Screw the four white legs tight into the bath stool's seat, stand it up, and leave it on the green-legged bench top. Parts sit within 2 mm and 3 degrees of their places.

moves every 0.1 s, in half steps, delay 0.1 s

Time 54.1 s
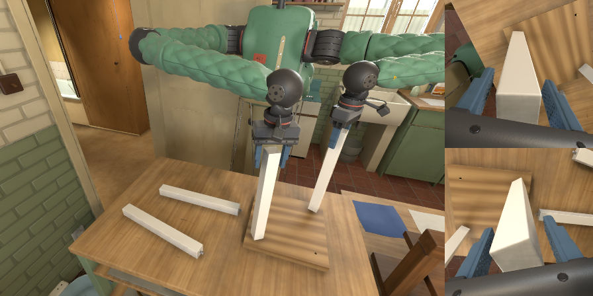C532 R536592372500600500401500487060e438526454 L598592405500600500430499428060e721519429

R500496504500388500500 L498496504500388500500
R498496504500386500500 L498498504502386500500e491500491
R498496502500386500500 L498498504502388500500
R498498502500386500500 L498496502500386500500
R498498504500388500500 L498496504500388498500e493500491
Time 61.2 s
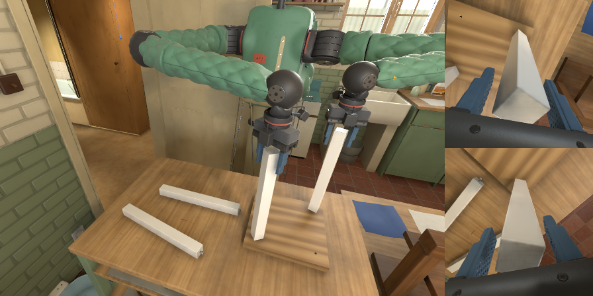C532 R536592372500600500571500430060e438528453 L598592405500600500599500489060e720518428

R500498504500390500500 L498496504500390500500
R498496504500402500500 L496496502500402500500
R498498504500420500460 L498498504500420500460
R498496502500454500460 L498496504500454500460
R498498502500482500460 L498496504500482500460e495494494
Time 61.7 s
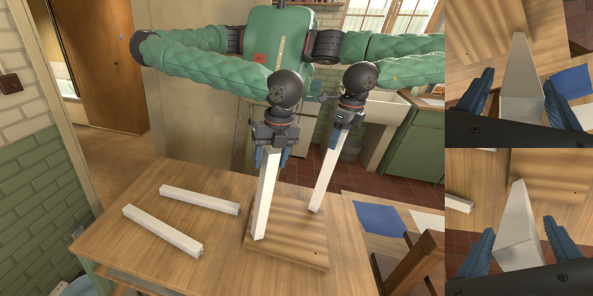C532 R536592373500600500599500513060e438528453 L598592405500600500570500572060e721519428

L498496504500498500460
R498496504500514500500 L498496504500514500490
R500496504500548500500 L498496504500548500490
R500496504498580500461 L500496504500580500490
R498496504500600500500 L500496504500600500500e491496493
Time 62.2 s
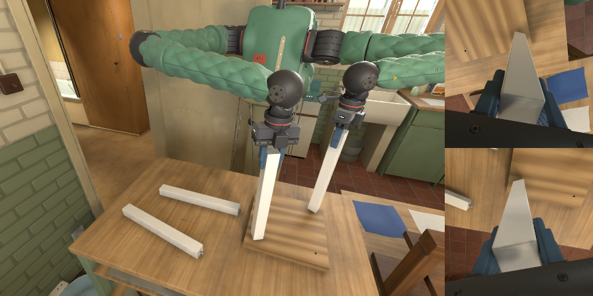C532 R536592372500600501600500506036e438528453 L598592405500600501575500567036e721518428

R496496504500610500500 L498496502500610500500
R498496504500612500500 L498496502500612500500
R498496504500612500500 L498496504498612500500e495498494
R498496504500610502500 L498496504498610500500
R498496504500612502500 L498496502498612500500
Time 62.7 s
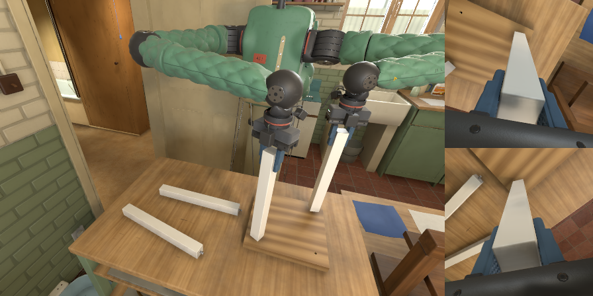C532 R536592372500600500562500422036e438528454 L598592405500600501597500477036e721518428

R498496504500614500500e513498491 L498496502500614500500e493500493
R498496504500614500500 L498496502500614500500
R498496504500612502500 L498496504498612500500e493494495
R498496504500612502500 L498496504498612502500
R498496504500614500500 L498496502500614502500
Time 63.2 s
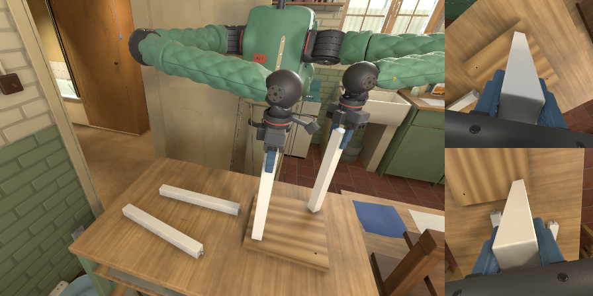C532 R536592372501600500467500405036e438527454 L598592405501600500533500406036e720518428

R498496504500612500500 L498496502500610502500e498500496
R498496502500612500500 L496496504500612502500
R498496504500614500500 L496496504498614502500
R498496504500612500500 L496496504500612502500e498500496
R498496504500610500500 L498496504500610502500
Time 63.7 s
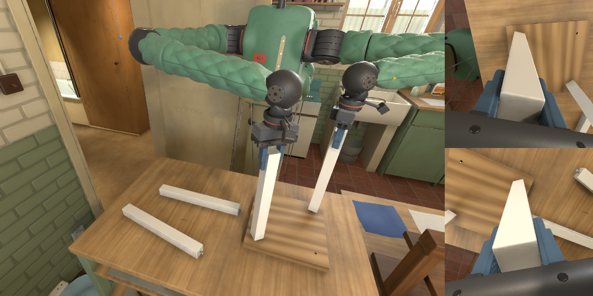C532 R536593372501600500402500479036e437526454 L598592405501600500436500423036e720518428

R498496502502612500500 L498496504500614502500
R498496504500612500500 L498496504500612502500e498498498
R500496504500616500500e513498493 L496496504500614500500
R498496504500610500500 L496496504500610500500
R498496502500604500500 L498496504500604500500e495502494
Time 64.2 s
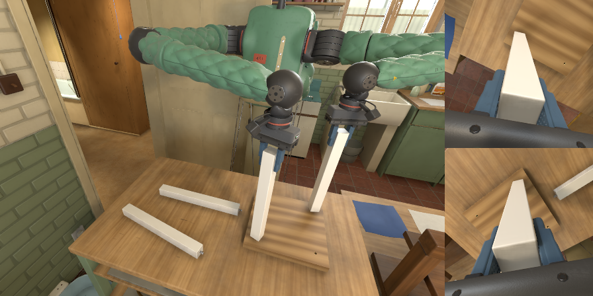C532 R536593372500600500430500571036e438525454 L598593405500600500401500512036e720518428

R498496504500578500500 L500496504500578502500
R500496504500542500500 L498496504500542500500
hold
hold
hold
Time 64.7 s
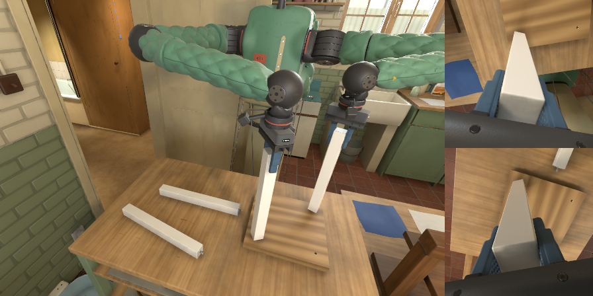C532 R536593372500600500479500598036e438524453 L598593405500600500423500564036e720518428

R498496504500492500524 L500496504500492500524
R498496504500480500500 L500496504500480500500
R498496504500454500500 L498496504500454500500
R498498504500430500500 L498498504500430500500e493494493
R498498502500408500500 L498498502500408500500
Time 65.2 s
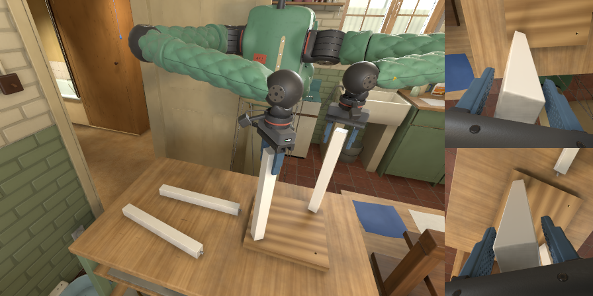C532 R536592373500600500463500593060e438524453 L598592405500600500413500550060e721518429

R498498502500396500500 L498496502500396500500
R498496504500388500500 L498496502500388500500e493500493
R500496504500388500500 L500498504500388500500
R500496504500386500500 L498496504500386500500
R500498504500388498500 L498498504500388500500e495498492
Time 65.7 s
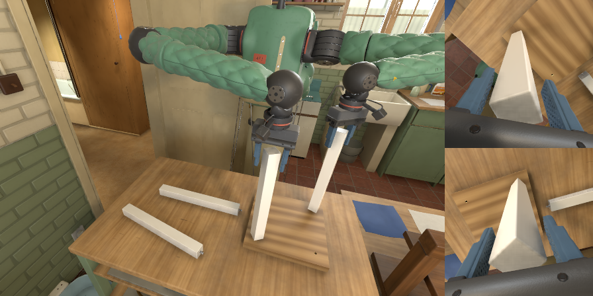C532 R536593372500600500403500526060e438526453 L598593405500600500408500461060e721518429

R498496504500388498500 L498496504500388500500
R498496504500386500500 L498496504500386500500
R498498504500386500500 L498498504500386500500e491496493
R500498502500388500500 L498496502500388498500
R498496502500388500500 L498494502500388500500
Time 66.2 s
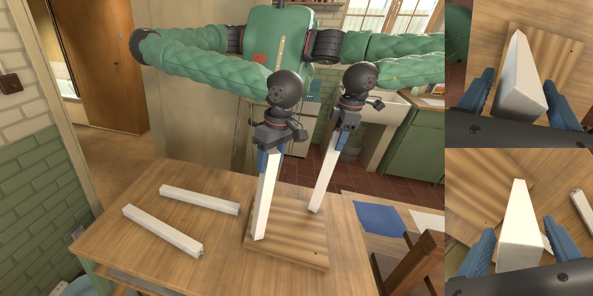C532 R536593373500600500427500432060e438527453 L598593405500600500485500401060e721518429

R498496504500390500500 L498496504500390500500
R498496504500386498500 L501498506500386500500e495498494
R498498504500386498500 L498496504500386500500
R498496504500386500500 L498496504500386500500
R498498504500386500500 L498498504500386500500e491498493
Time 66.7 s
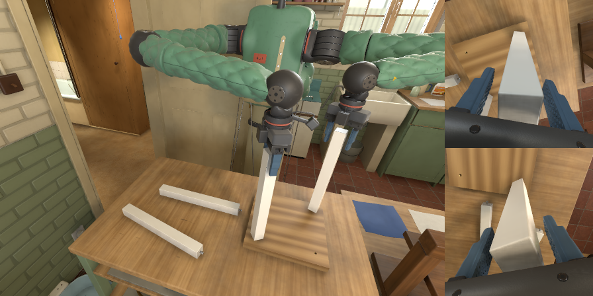C532 R536593372500600501518500402060e438528453 L598592405500600500575500434060e720518428

R498496502500388500500e515504490 L498498502500388500500
R498496502500386500500 L498496502500386500500
R498496504498388500500 L498496504500388500500
R498498504500390500500 L500498504500390500500
R498496504500402500500 L498496504500402500500
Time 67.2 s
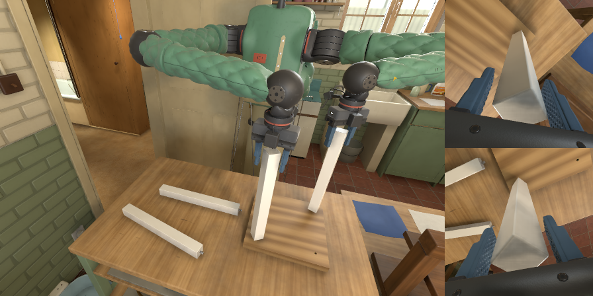C532 R536593372500600500594500465060e438528453 L598593405500600501595500530060e720518428

R500496504500420500460 L498496504500420500460e495496494
R500498504500454500460 L498498504500454500460
R498496504500482500460 L498496504500482500460
R498496504500498500490 L498496504500498500460
R498496504500514500490 L498496504500514500500
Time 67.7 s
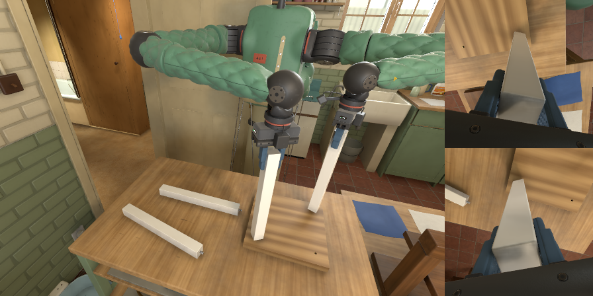C532 R536593372500600500598500521036e438529453 L598593405500600501564500577036e721518429

R498496504500548500490 L498496502500548500500
R498496502500580500500 L498496502500580500500
R498496502500600500500 L498496504500600500500e493496493
R498496504500610500500e515502490 L498496504498610500500
R498496504500610500500 L498496504498610500500
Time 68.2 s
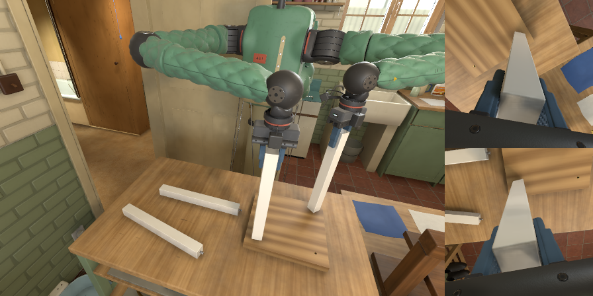C532 R536593372500600500596500471036e438529453 L598593405500600501593500537036e720518428

R498496504500612500500 L498496502498612500500
R498496504500614500500 L498496502500614500500
R498496504500612500500 L498496502500612500500e497500494
R498496504500612500500e515502490 L498496504498612502500
R498496504500612500500 L498496504498612502500
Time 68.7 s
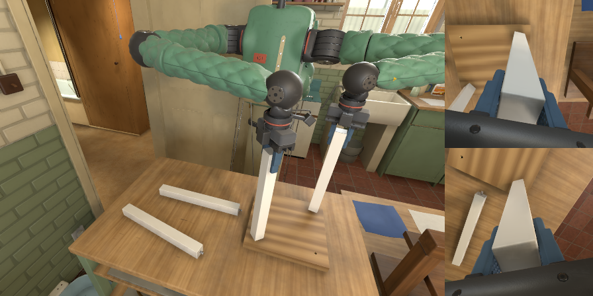C532 R536593372500600500527500404036e438528454 L598593405501600501581500441036e720518428

R498496504500612500500 L498496502498612500500e495498494
R498496504500612500500 L496496502500612500500
R498496502500612500500 L496496502500612502500
R498496502500616500500 L498496504500616502500e500500498
R500496504500614500500 L498496504500614502500
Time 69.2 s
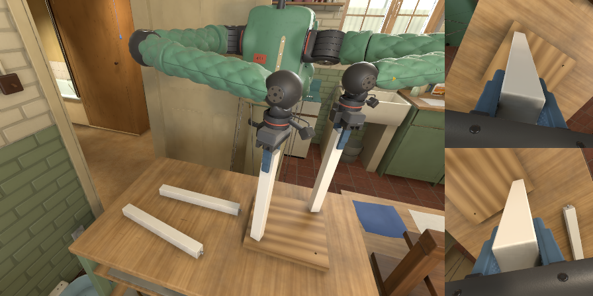C532 R536593372501600500432500426036e437527454 L598593405501600500493500400036e720518428

R498496504500614500500e515498490 L498496504500614502500
R498496504500610500500 L498496504500612502500
R498496504500612500500 L498496504500612502500e494498497
R498496504500612500500 L496496504500610500500
R498496502500612500500 L496496504500610500500
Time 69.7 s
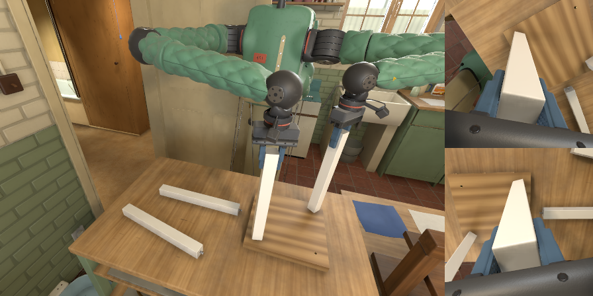C532 R536593372500600500402500519036e438526454 L598593405500600500411500455036e720518428

R498496502500614500500 L498496504500614502500e494500497
R498496504500610500500 L498496504500612502500
R498496504500600500500 L498496504500602500500
R498496504500580500500e515500490 L498496504500580500500
R498496504500542500500 L498496504500540500500
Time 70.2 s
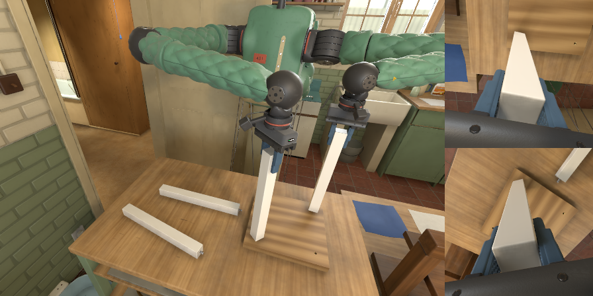C532 R536593372500600500461500592036e438526454 L598593405500600500413500549036e721518428

hold
hold
hold
R498496504500492500524 L498496502500492500524
R498496504500480500500 L498496502500480500500
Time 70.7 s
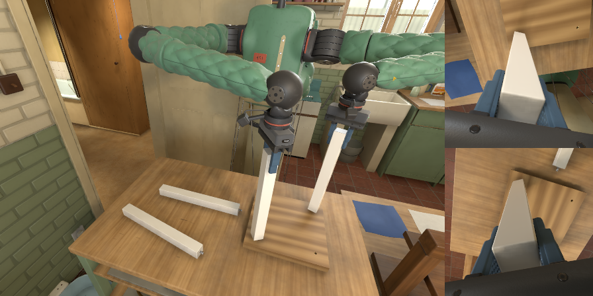C532 R536593372500600500479500598036e438525454 L598593405500600500423500563036e721518428

R498496504500454500500 L498496504500456500500
R500498504500430500500 L498498504500430500500e495498494
R500498502500408500500 L498498504500406500500
R500498502500394500500 L498496502500394500500
R498494502500386500500 L500496504500388500500e491498493
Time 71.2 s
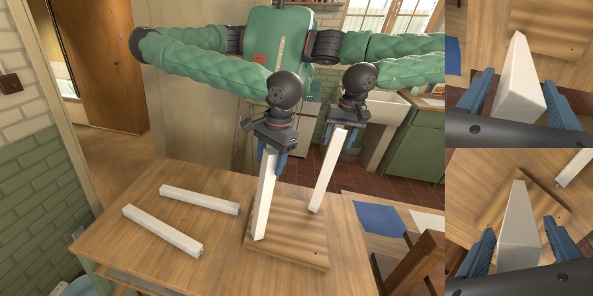C532 R536593373500600500436500577060e438526453 L598593405500600500402500521060e721518428

R498496504500386500500 L500498504500388500500
R498496504500388498500 L498496504500388500500
R500498504500388498500e511508491 L498498504500386500500e493498493
R498498504498390500500 L498496502500388500500
R498496504498388500500 L498496502500388500500
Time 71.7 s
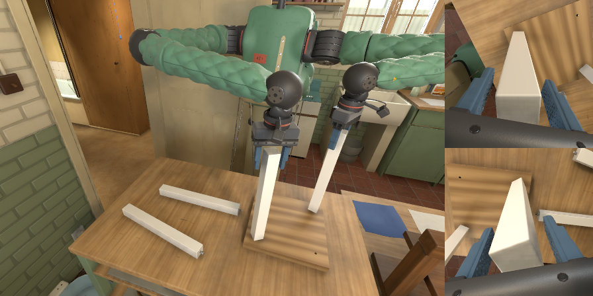C532 R536593372500600501401500486060e438527453 L598593405500600500431500428060e721518429

R498498504500384500500 L498498504500386500500e493496493
R500496502500388500500 L498496504500388500500
R500496504500388500500 L498496504500388500500
R498496504500388500500 L498498504500388500500e493500493
R498498504500388500500 L500498504500388500500
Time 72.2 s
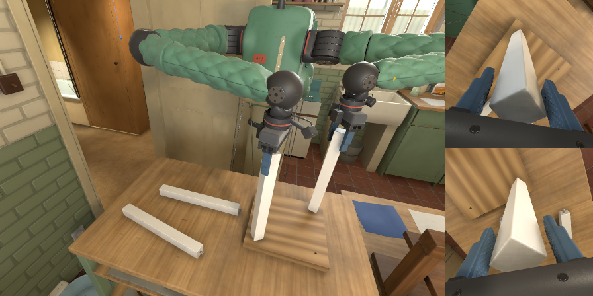C532 R536593372500600500459500409060e438527453 L598593405500600500525500403060e721518429

R498496504500388500500 L498496504500388500500
R498496504500390500500 L498496504502388500500e493498493
R498496502500386500500 L498496504500386500500
R498498502500386500500 L498496502500386500500
R498498504500388500500 L498498504500388500500e493500493
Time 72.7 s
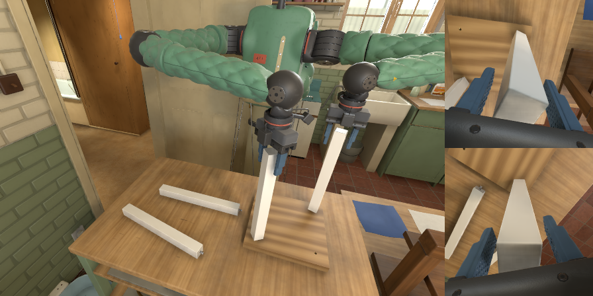C532 R536593372500600500556500417060e438528453 L598593405500600500595500470060e720518428

R498496504500386500500 L498496502500386500500
R498496504500390500500 L498496504500392500500
R498498504500402500500 L498498504500404500500e495498494
R500496504500420500460 L498496504500420500460
R500496504500456500460 L498496504500454500460
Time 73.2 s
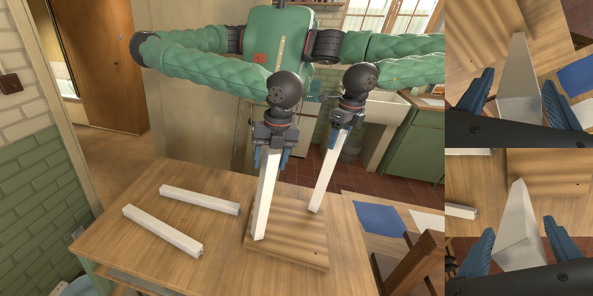C532 R536593372500600500600500501060e438529453 L598593405500600501578500562060e721519428

R498496504500484500460 L500496504500482500460
R498496502500498500460 L500496504500498500460
R498496502500514500490 L498496502500514500500
R498496504500548500490 L498496502500548500500
R498496504500580500490 L498496502498580500500e491494493
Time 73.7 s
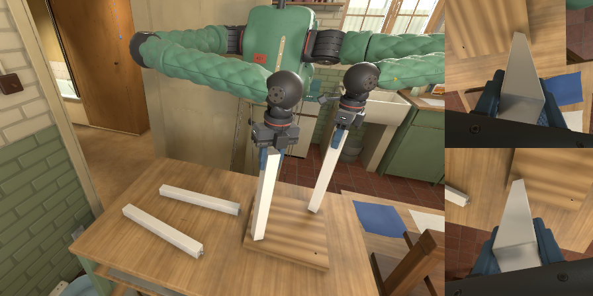C532 R536593372500600500598500518036e438529453 L598593405500600501566500575036e721519429

R498498504500600500500e513500493 L498496504498602500500
R498498504500608500500 L498496504498610500500
R498498504500614500500 L498496502498614500500
R498498502500614500500 L498496502498612500500e493500493
R498498502500612500500 L498496502498612500500
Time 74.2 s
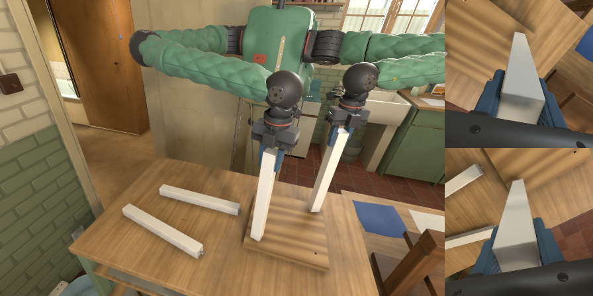C532 R536593373500600500577500436036e438528453 L598593406500600501600500497036e720518428

R498498504500614500500 L498496502498614500500
R498498504500612500500 L498496502498612500500e495498494
R498498504500614500500 L498496502498614500500
R498498504500612500500 L496496502498612502500
R498498504500612500500 L498496502498612502500e498500498
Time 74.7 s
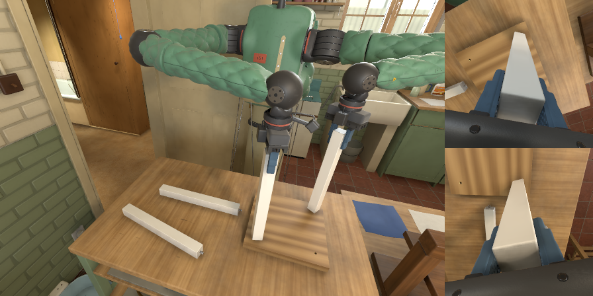C532 R536593372500600500496500400036e438528453 L598593405501600501559500419036e720518428

R498498502500612500500 L498496504498612502500
R498498504500614500500 L496496504498614502500
R498498504500612500500e513500491 L496496504500610502500e496496496
R498498504500614500500 L496496502500614502500
R498498504500612500500 L496496504500614502500
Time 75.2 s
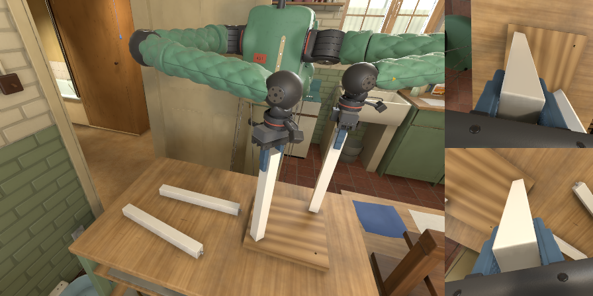C532 R536593372500600500409500459036e438527454 L598593405501600500454500411036e720518428

R498498504500612500500 L498496504500614502500
R498498502500614500500 L498496504500614502500e498500498
R498498504500614500500 L498498504500612502500
R498498504500614500500 L496498504500612500500
R498498504500608500500 L498498504500608500500e498498496
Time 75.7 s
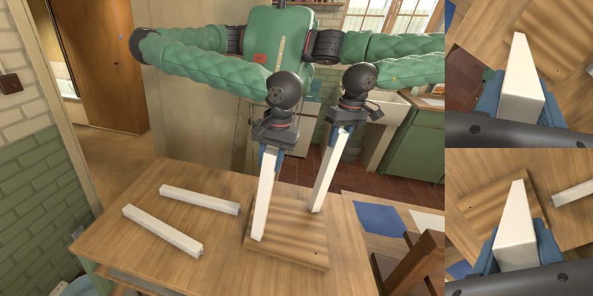C532 R536593372500600500417500556036e438526454 L598593405500600499400500493036e720518428

R498498502500602500500 L498498502502602500500
R498498504500578500500 L498498502502578500500
R498498504500542500500 L498496504500542500500
L499496506500514500500
L498496504
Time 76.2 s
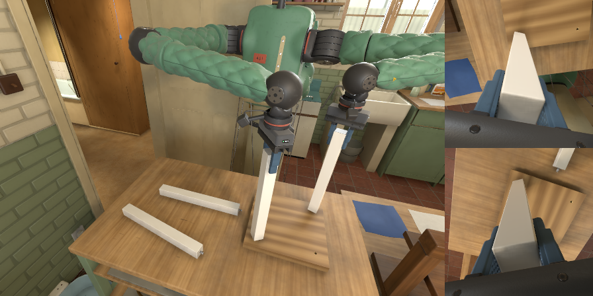C532 R536593372500600500478500598036e438526454 L598593405500600500422500563036e721518429

hold
R498498504500496500524 L498496504500496500524
R498498504500490500500 L498496504500488500500
R498498504500472500500 L498496504500470500500
R500496502500444500500e515502490 L498498502500444500500e493496493
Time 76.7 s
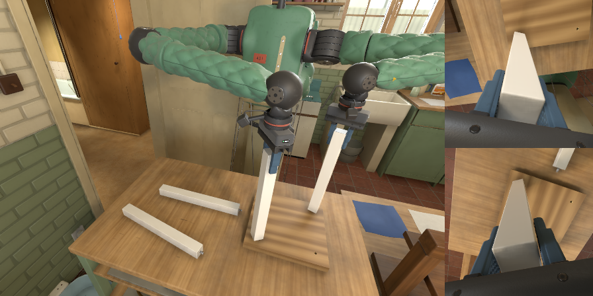C532 R536593373500600500476500597048e438526454 L598593405500600499421500561042e721518429

R500496502500418500500 L498498504500420500500
R500496504498402500500 L498496504500402500500
R498496504498392500500 L500496504500390500500e491498493
R498496504500386500500 L500496502500386500500
R498496504500388500500 L498496504500390500500
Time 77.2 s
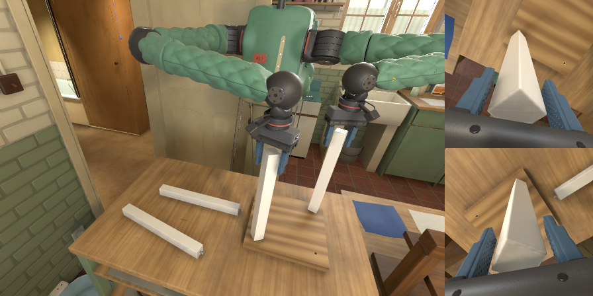C532 R536593372500600500417500556060e438526454 L598593405500600500400500492060e721518428

R500496504500386500500 L498498504500388500500e495498492
R498496502500388500500 L498498504500388500500
R498498502500388500500 L498496502500388500500
R498498504500388500500 L498498504500386500500e493498493
R500496504500386498500 L498496504500386500500
